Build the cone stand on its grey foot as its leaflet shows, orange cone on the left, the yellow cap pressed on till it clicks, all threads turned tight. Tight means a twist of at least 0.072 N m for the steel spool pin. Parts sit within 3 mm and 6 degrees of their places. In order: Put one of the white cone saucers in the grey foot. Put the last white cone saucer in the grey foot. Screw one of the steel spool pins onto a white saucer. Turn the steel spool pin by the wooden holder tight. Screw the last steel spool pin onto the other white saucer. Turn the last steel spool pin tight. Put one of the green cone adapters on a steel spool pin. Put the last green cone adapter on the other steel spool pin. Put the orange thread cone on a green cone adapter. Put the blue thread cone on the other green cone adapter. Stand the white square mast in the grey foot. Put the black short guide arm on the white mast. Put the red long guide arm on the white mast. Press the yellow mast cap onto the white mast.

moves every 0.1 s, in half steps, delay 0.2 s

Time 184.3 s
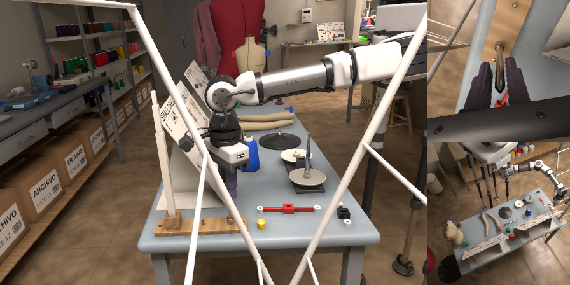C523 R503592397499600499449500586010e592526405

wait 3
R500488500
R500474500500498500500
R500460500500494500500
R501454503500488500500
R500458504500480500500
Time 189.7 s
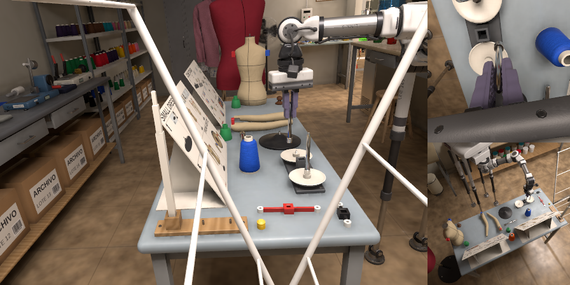C523 R553569461500600499402500482009e640514445

R522508537501460498500e511514490
R521516534501460498500e506508494
R519520533500460500500e509498496
R519524530500464500500
R515528526500472500500
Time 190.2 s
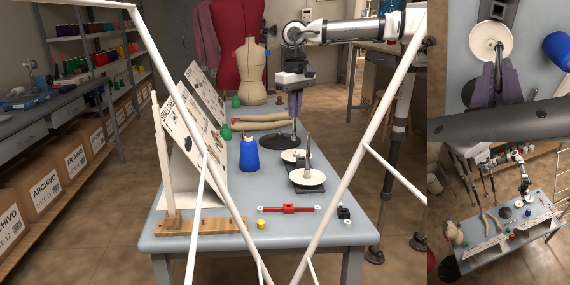C523 R559573470500600500414500448009e643515444

R511532516501480498500
R506530509500488500500
R502518504
hold
R500500500
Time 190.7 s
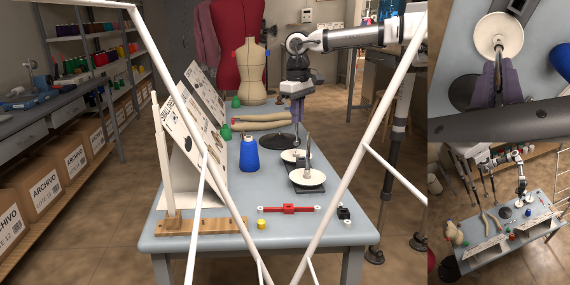C523 R560579473500600500422500438009e644516443

R500500500
hold
hold
R498500499
hold
R498500499
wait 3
R503504499
R503510499
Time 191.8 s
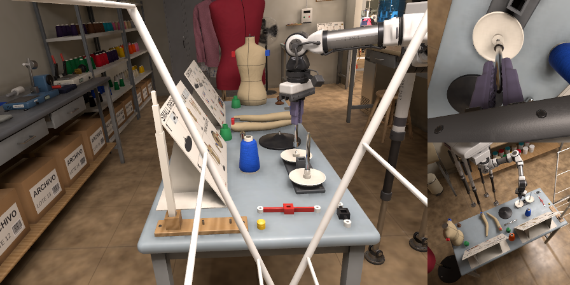C523 R560580473500600500421500438009e644516443

R503514499499500502500
R503514499
R503512499
R500508500
R500508500
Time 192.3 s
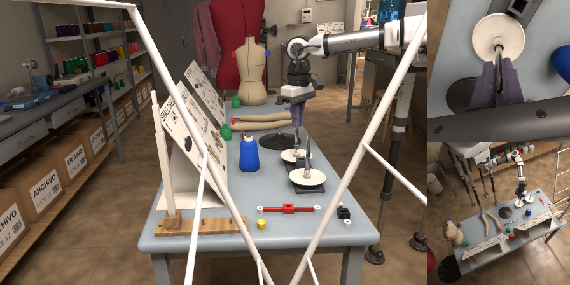C523 R561583473499600499421499438009e644518442

R500508500
R500510500
R500508500
R500506500
hold
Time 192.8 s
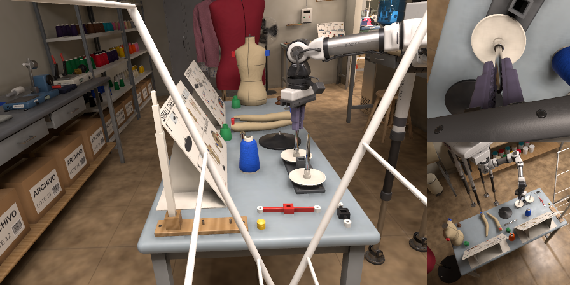C523 R561585473499600499421499438009e644518442

hold
R501504498500546500500
R501504498500592500500
R501504498500616500500
R501504498500618500500
R503504499500620500500
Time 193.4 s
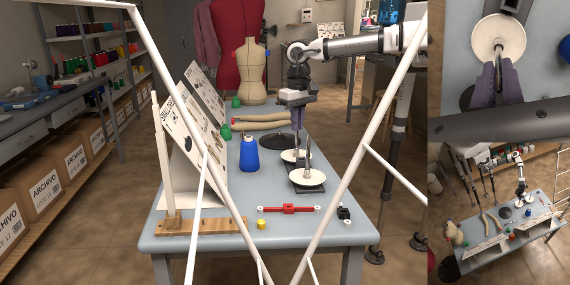C523 R560585473499600500403499474009e644521441

R503504499500620500500e500530493
R503504499500620500500
R503504499500620500500
R503504499500620500500
R503504499500620500500
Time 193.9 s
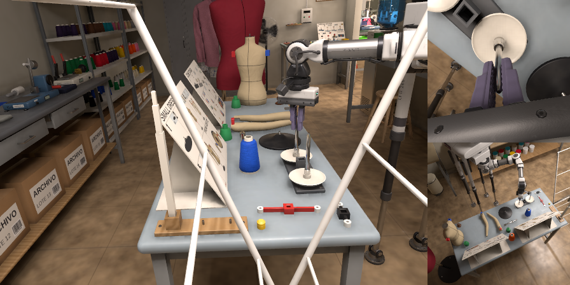C523 R560585473499600500437500577009e643527440

R503502499500620500500
R503502499500620500500
R503502499500620500500
R503502499500620500500
R504502498500620500500
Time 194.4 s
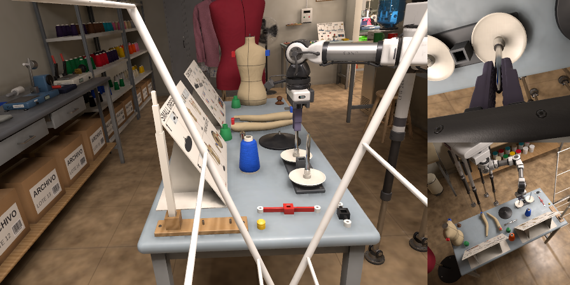C523 R560585473499600500525500597009e643531439

R504502498500620500500
R504502498500618500500
R501502498500618500500
R501502498500620500500
R501502498500620500500
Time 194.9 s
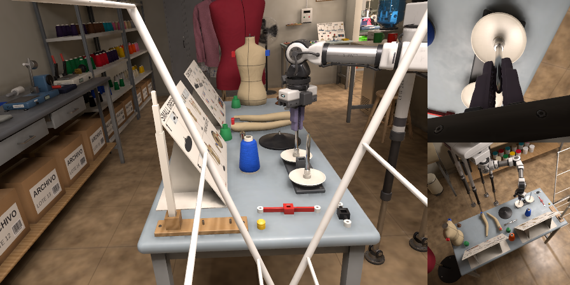C523 R560585473499600500596501527009e643535439

R502502497500620500500
R501502498500620500500e498516499
R501502498500620500500
R501502498500620500500
R501502498499618502500
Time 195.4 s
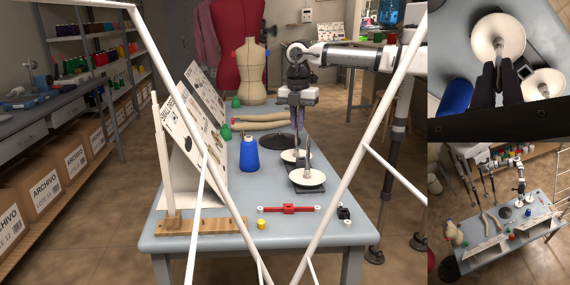C523 R561585473499600500564500423009e642538439

R501502498500610500510
R501502498500572500506
R501502498500532500500
hold
hold
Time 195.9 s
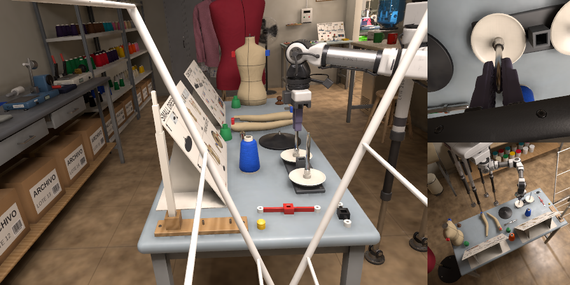C523 R561585473499600500496500400009e642539439

hold
hold
hold
R500500500500452500500
R500500500500406500500
R500500500500384500500e500498500
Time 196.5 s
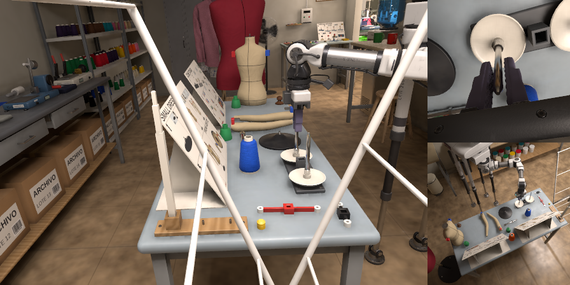C523 R561585473499600500497500400015e642539439

R500500500500382500500
R499500502500382500500
R500500500500382500500
R500500500500382500500
R500500500500382500500
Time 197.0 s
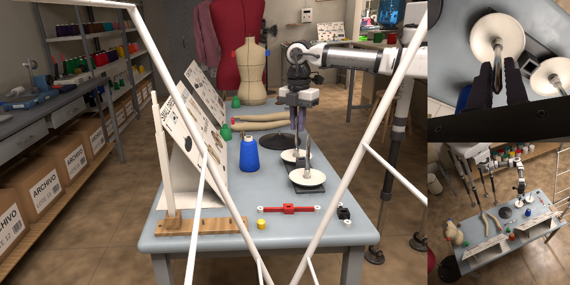C523 R561585473499600499589500454015e642537439

R500500500500382500500
R500500500502382501500
R500500500502382501500
R500500500500382500500
R500500500500382500500e499492502
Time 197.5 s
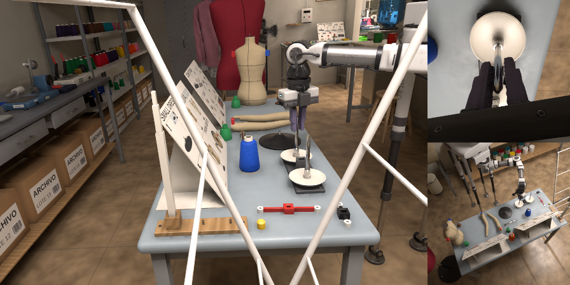C523 R561585473499600500585501553015e643534439

R500500500500382500500
R500500500500380500500
R500500500500380500500
R500500500500382500500
R501500498500382500500
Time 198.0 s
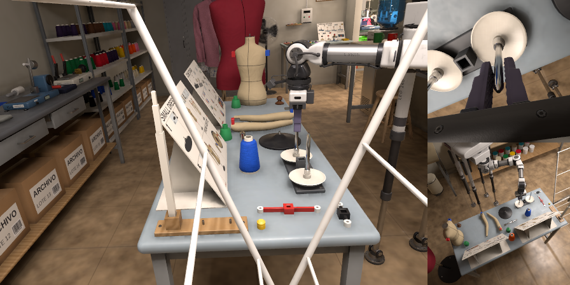C523 R561585473499600500496500600015e643530439

R500498500500382500500
R500498500500382500500
R500500500500382500500e503486502
R500500500500382500500
R500500500500382500500
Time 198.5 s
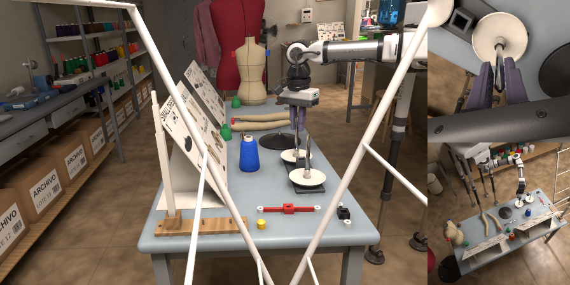C523 R561585473500600500412500547015e644526440

R500500500500382500500
R500500500500382500500
R500500500500390500500
R500500500500428500500
R500500500500470500500
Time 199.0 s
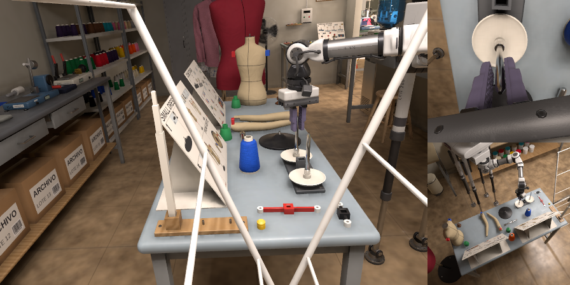C523 R561585473499600500410499457015e644520442

hold
R500500500500500500485
hold
hold
hold
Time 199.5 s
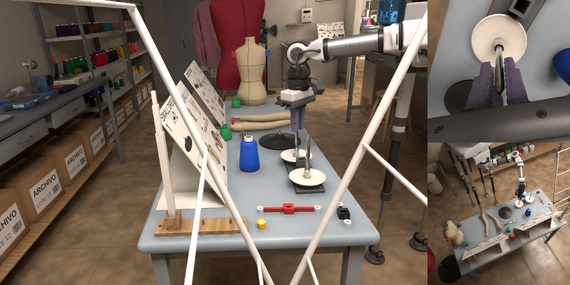C523 R561585473499600500422499438015e644519442

hold
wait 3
R500500500500548500500
R500500500500594500500e501526491
R500500500500616500500
R500500500500616500500
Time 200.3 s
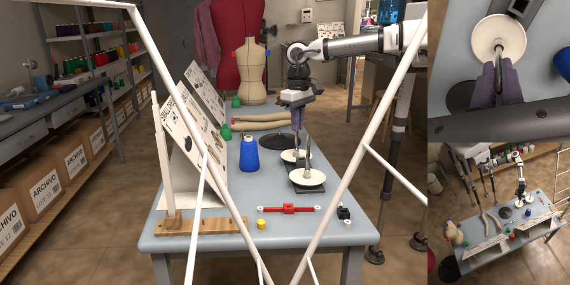C523 R561585473499600500410499456009e644521441

R502500501500618500500
R502500501500618500500
R502500501500618500500
R503500499500618500500
R503500499500620500500
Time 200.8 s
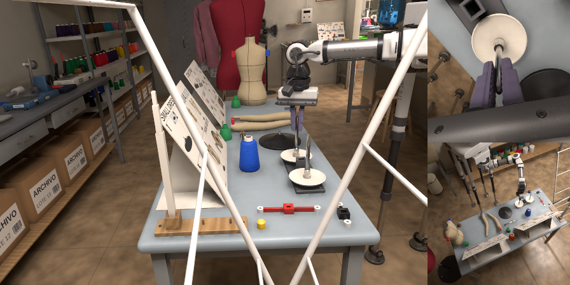C523 R560585473499600500422500563009e643527440

R503500499500618500500
R503500499500618500500e500524496
R503500499500618500500
R503500499500618500500
R504500498500618500500
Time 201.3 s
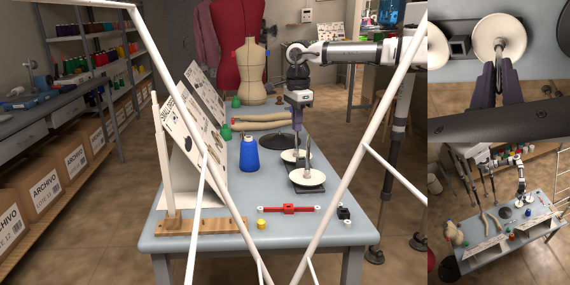C523 R560585473499600500505500600009e643532439

R504500498500618500500
R504500498500618500500
R504500498500618500500
R502500497500618500500
R502500497500618500500
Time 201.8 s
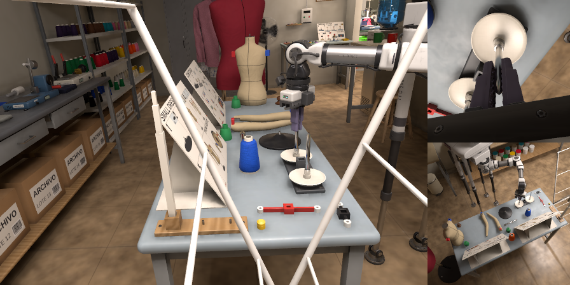C523 R560585473499600500589501546009e643535439

R502500497500618500500
R502500497500618500500
R502500497500618500500
R502500497500618500500
R499500497500618500500
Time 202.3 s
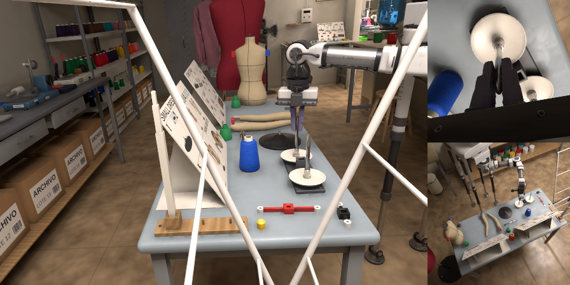C523 R561585473499600500584500446009e642537439

R499500497500618500500e501514498
R499500497499610502510
R499500497499572502506
R501500498500530500500
hold
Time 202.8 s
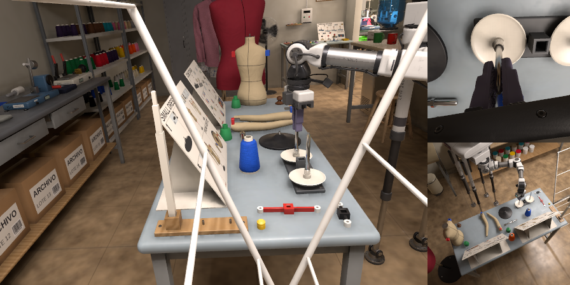C523 R561585473499600500497500400009e642540439

R500500500
hold
hold
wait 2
R500500500500454500500
R500500500500408500500
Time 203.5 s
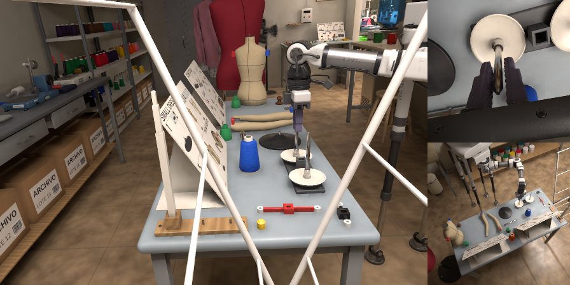C523 R561585473499600500495500400015e642540439

R500498500500384500500
R500498500500382500500
R500500500500380500500e500498500
R500500500500380500500
R500500500500382500500
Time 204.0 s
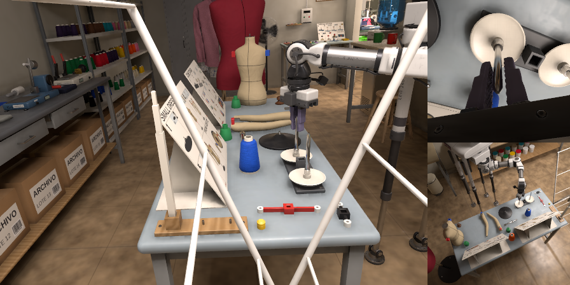C523 R561585473499600499570500429015e642538439

R500500500500382500500
R500500500502382501500
R500500500502382501500
R500500500500382500500
R500500500500382500500
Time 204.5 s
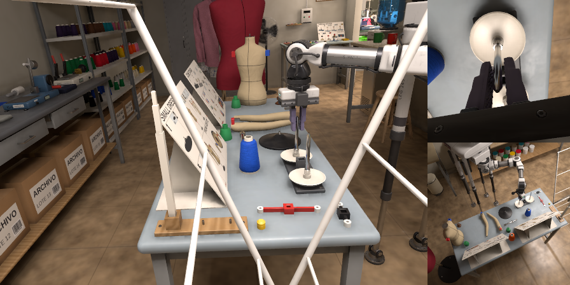C523 R561585473499600500594501535015e643535439

R500500500500382500500
R500500500500382500500
R500500500500382500500
R500500500500382500500e502490501
R500500500500382500500
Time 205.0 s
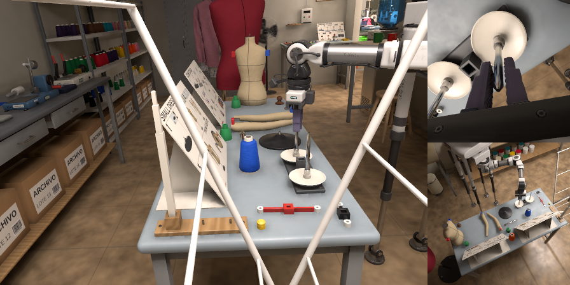C523 R561585473499600500517501599015e643531439

R500500500500382500500
R500500500500382500500
R500500500500382500500
R500500500500382500500
R500500500499382502500
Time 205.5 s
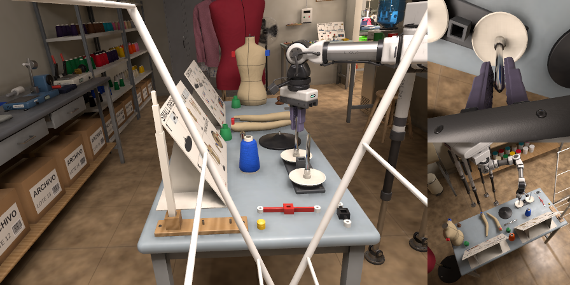C523 R561585473500600500431500572015e643527440

R500498500499382502500e502482504
R500500500500380500500
R500500500502380501500
R500500500502390501500
R501500498500428500500
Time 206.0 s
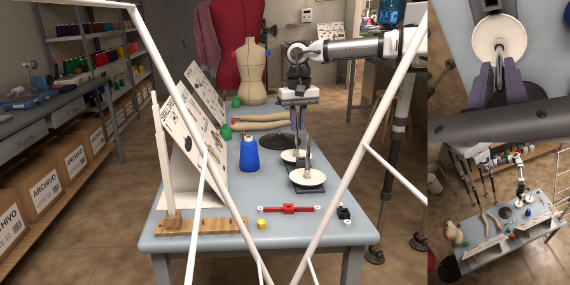C523 R561585473499600499406499465015e644522441

hold
hold
R499498502500500500485
hold
hold
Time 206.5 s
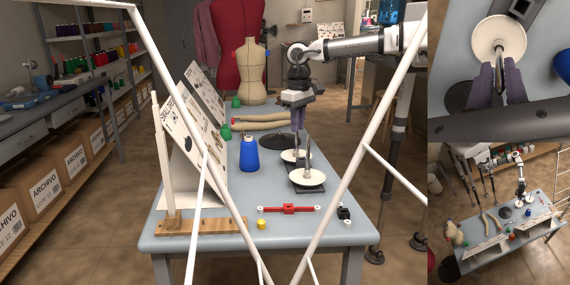C523 R561585473499600499422499438015e644520442

hold
hold
hold
hold
hold
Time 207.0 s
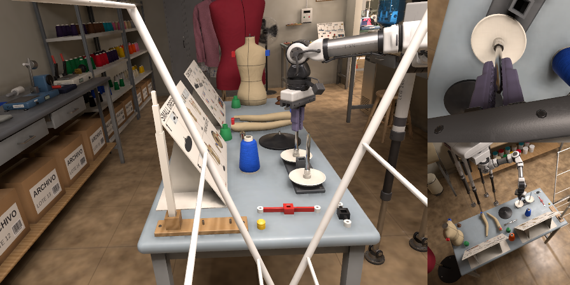C523 R561585473499600499422499438009e644520442

R500500500500548500500
R500500500500594500500
R500500500500616500500
R502500501500616500500
R502500501500618500500e500528493
R502500501500620500500
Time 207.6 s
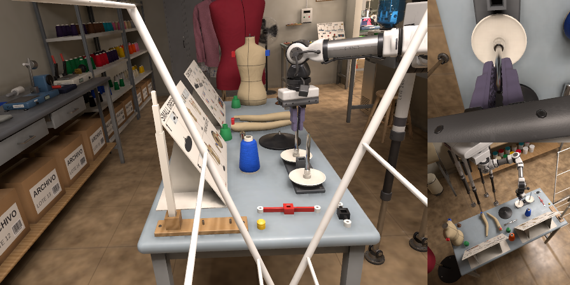C523 R560585473499600499400499505009e644523441

R503500499500618500500
R503500499500618500500
R503500499500618500500
R503500499500618500500
R503500499500618500500
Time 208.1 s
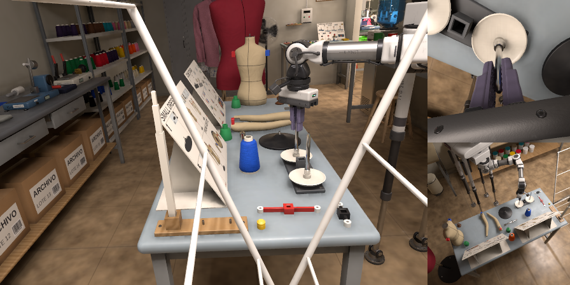C523 R560585473499600500454500589009e643529440

R503500499500618500500
R503500499500618500500
R504500498500618500500
R504500498500618500500e499520497
R504500498500618500500
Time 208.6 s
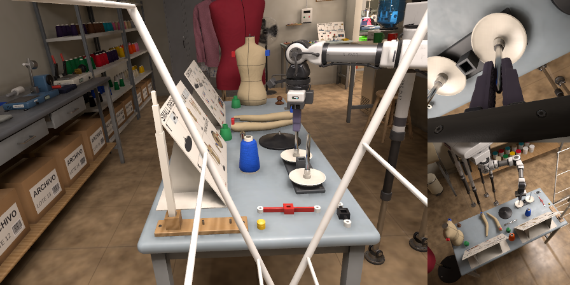C523 R560585473499600500562501578009e643533439

R504500498500618500500
R502500497500618500500
R502500497500618500500
R502500497499618502500
R502500497499618502500
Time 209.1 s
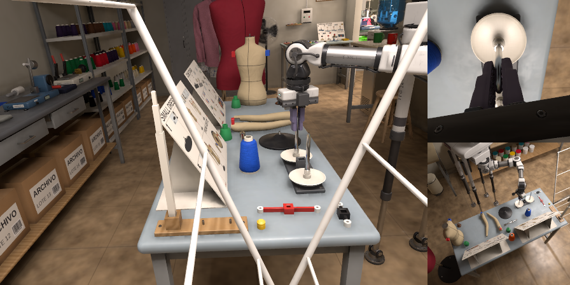C523 R560585473499600500600501496009e642536439

R502500497500618500500
R502500497498618499500
R501500498499618502500
R499500497500618500500e501514498
R499500497500612500510
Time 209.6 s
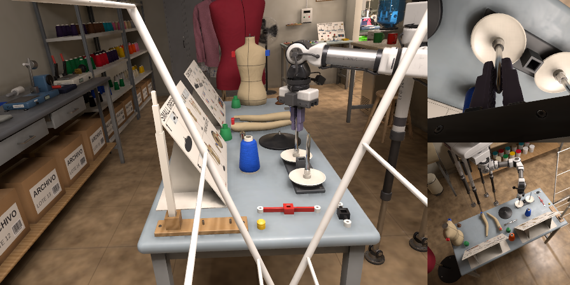C523 R561585473499600500537500407009e642538439

R501500498499572502506
R501500498499528502500
R501500498500504500500
hold
hold
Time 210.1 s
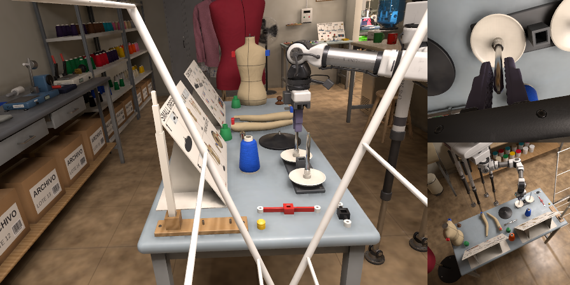C523 R561585473499600500495500400015e642540439

hold
hold
R500500500500454500500
R500500500500408500500
R500500500500384500500
R500498500500382500500
